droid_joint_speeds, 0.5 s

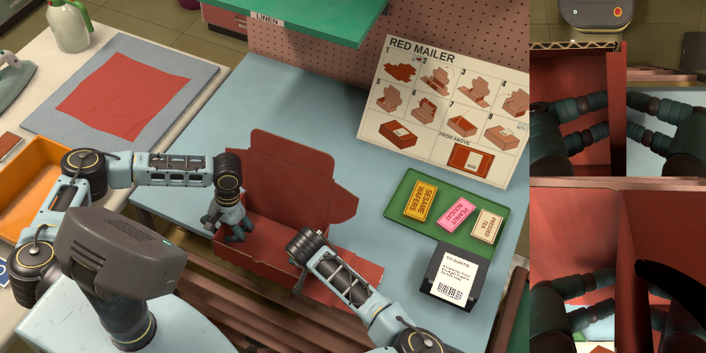R joints 60 40 -82 110 45 -78 -22, 487 -112 826, 36 2 -93, -5 100 0, 0, tips 19 -7 108, 19 7 109, -19 6 108, -19 -8 108. L joints 75 32 -91 90 85 -87 -33, 452 119 832, -17 0 -99, 1 100 0, 11, tips 19 14 109, 19 -14 110, -19 -14 109, -19 13 109. Torso joints 681. Base. Camera -118 -341 2011, 52 31 -79, 48 -88 -3

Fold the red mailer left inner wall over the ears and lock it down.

[0.04, -0.08, 0.07, -0.20, 0.31, -0.09, -0.18, 1.00, 0.000, 0.000, 0.000, 0.000, 0.000, 0.000, 0.000, 0.000, 0.000, 0.000, 0.000, 0.000, 0.00, 0.00, 0.00, 0.00, 0.00, 0.00, 0.00, 0.91, 0.000, 0.000, 0.000, 0.000, 0.000, 0.000, 0.000, 0.000, 0.000, 0.000, 0.000, 0.000, 0.000, 0.000, 0.000, 0.000]
